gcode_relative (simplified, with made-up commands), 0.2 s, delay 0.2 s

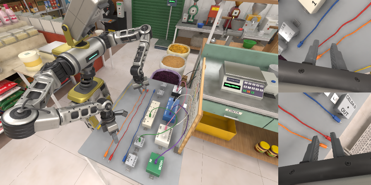R 402 -289 92, 32 -24 -92, 73 -56 40, 27. L 402 116 92, 20 21 -96, -82 -50 -28, 27. Base. Camera 638 -545 747, -28 67 -69, 92 39 1

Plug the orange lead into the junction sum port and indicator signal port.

T1 G91 G1 X-8.6 Y-16.1 Z-8.8 A-8.8 B9.5 C6.2 S26.5
T2 G91 G1 X-10.2 Y29.2 Z-8.1 A8.9 B7.9 C-6.0 S27.1
